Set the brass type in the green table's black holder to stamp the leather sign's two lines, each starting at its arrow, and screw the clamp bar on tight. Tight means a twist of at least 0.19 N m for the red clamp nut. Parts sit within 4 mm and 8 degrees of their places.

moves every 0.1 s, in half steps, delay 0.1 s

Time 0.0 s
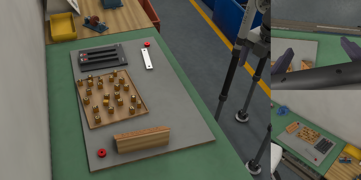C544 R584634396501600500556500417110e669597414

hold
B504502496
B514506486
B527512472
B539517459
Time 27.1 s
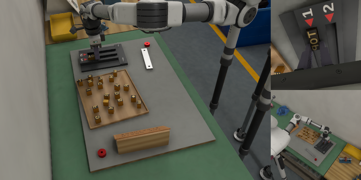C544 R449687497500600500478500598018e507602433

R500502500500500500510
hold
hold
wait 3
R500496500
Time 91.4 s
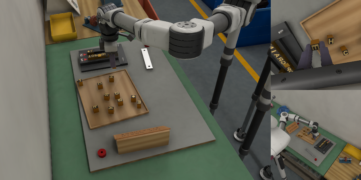C544 R469678472500600500521500402018e528605405

R478498535500402500500
R476498541500396500500
R475500543502396501500
R475500543502394501500
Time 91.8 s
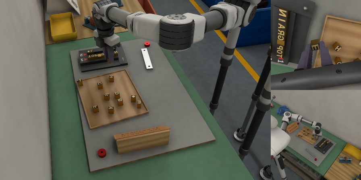C544 R464678480500600500582500442018e521603412

R473500542500394500500
R473500542500394500500
R475500543500394500500
R475500543502394499500
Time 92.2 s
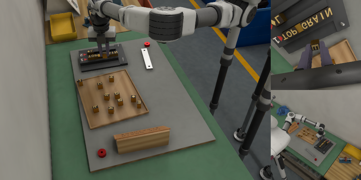C544 R458678489500600500598500517018e514601421

R473498542502394501500
R473498542500394500500
R473498542500394500500
R476500541501394498500
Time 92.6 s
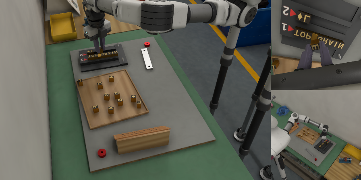C544 R453678498500600500557500582018e509599431

R477504537501396498500
R480506534500402500500
R484508527500422500500
R489508516500444500500
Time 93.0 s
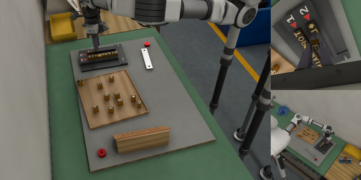C544 R448679505501600500492500600018e505599439

R496506507502470501500
hold
R500500500500498500500
hold
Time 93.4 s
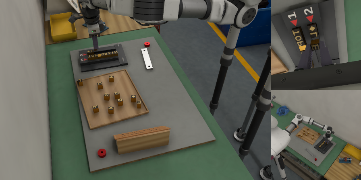C544 R448680506500600501478499598018e505599440

hold
hold
R500514500
R499526502
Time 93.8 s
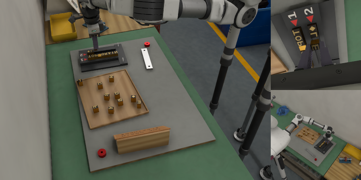C544 R448681506500600500478500598018e505599440

R498530501
R498526499
R497520497
R496514499
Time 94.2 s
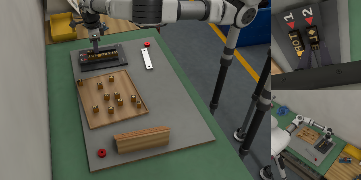C544 R447687506500600500478500598018e504602441

R498508499
hold
hold
R500502500500500500510
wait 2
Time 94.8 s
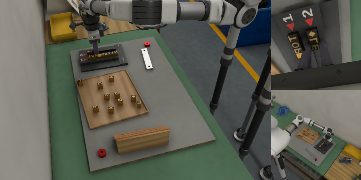C544 R447687506500600500478500598018e504603441

hold
hold
hold
R500496500
R500490500
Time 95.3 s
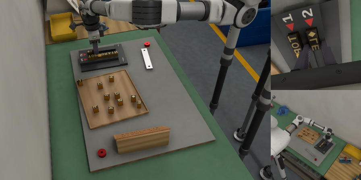C544 R447687506500600500478500598028e504603441

R501482498
R501470498500498500500
R504470487500492500500
R507480467500484500500
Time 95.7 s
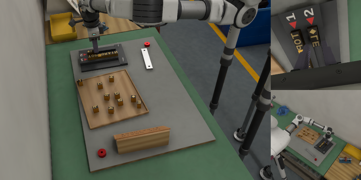C544 R447682505500600500476500597028e505600440

R516492438500474500500
R522496408500464500500
R528498387500456500500
R533500376500454500500
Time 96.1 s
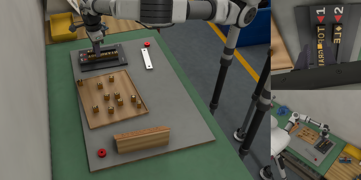C544 R452681487500600500452500588028e513595426

R533502370500456500500
R533502368501456498500
R533500370501456498500e572504423
R532500372499456498500e573512427
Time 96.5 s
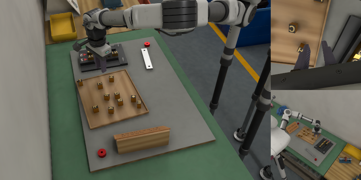C544 R459681459500600501426499567028e528592409

R533502370499454498500
R533500370500454500500
R531502376500456500500
R528506385500458500500
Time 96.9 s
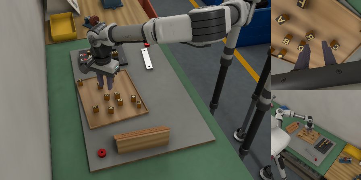C544 R466681432500600501408500539028e544592397

R524510409498464499500
R516510436498472499500
R508508465500482500500
R504506485
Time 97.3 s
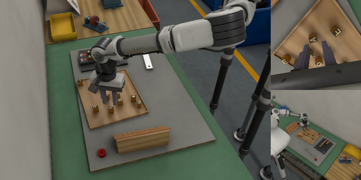C544 R470683417500600500402500518028e551592394

hold
hold
hold
hold
R500512500
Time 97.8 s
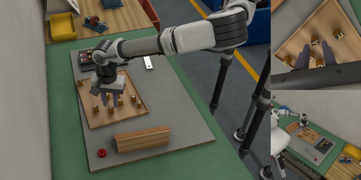C544 R471683417500600500402500517028e551592393

R500524500500500500496
R500528500
R500522500
R501514498
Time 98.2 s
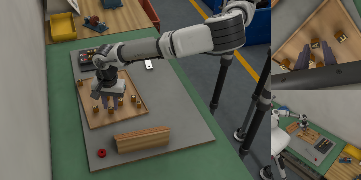C544 R471689417500600500402500517026e550594393

hold
hold
R500500500500500500476
hold
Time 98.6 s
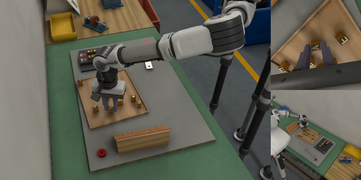C544 R471689416500600500402500517019e550595393

hold
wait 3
R500492500
R500482500
R500464500
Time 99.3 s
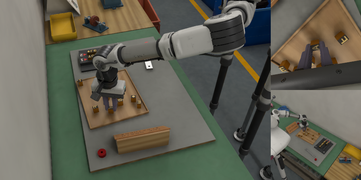C544 R471688417500600500402500517018e551594393

R499452504
R496454513500506500500e506494500
R494466527500514500500e499514496
R489482553500524500500e482514503
